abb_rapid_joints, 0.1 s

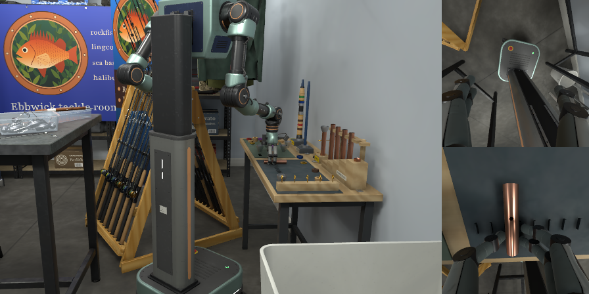R joints -15 1 92 1 -77 136, 314 -245 17, 0 0 -100, -72 -69 0, 22, tips 0 -25 145, 12 17 146, -12 12 147. L joints -46 0 126 12 -86 97, 145 191 114, -10 -20 -97, 15 -97 19, 126, tips 0 75 145, 12 -74 147, -12 -74 147. Torso joints 905. Base. Camera -1236 -1199 496, 75 62 -22, 64 -77 1
T_ROB_R: MoveAbsJ [-15.4,1.0,92.0,0.7,-76.6,136.3], vmax, fine, tool0;
T_ROB_R: g_MoveTo 21.8;
T_ROB_R: Set_thumb [0.0,-24.5,145.4];
T_ROB_R: Set_index [11.5,17.1,146.3];
T_ROB_R: Set_middle [-11.5,11.7,146.9];
T_ROB_L: MoveAbsJ [-45.6,0.4,125.9,12.0,-86.0,97.1], vmax, fine, tool0;
T_ROB_L: g_MoveTo 126.1;
T_ROB_L: Set_thumb [0.0,75.1,145.4];
T_ROB_L: Set_index [11.5,-74.1,146.5];
T_ROB_L: Set_middle [-11.5,-74.1,146.5];
Set_torso [904.7];
Set_base [0.0,0.0,0.0];

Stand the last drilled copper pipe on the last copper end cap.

T_ROB_R: g_MoveTo 2.1;
T_ROB_R: Set_thumb [0.0,-8.3,139.8];
T_ROB_R: Set_index [11.5,5.4,141.7];
T_ROB_R: Set_middle [-11.5,-0.4,141.3];
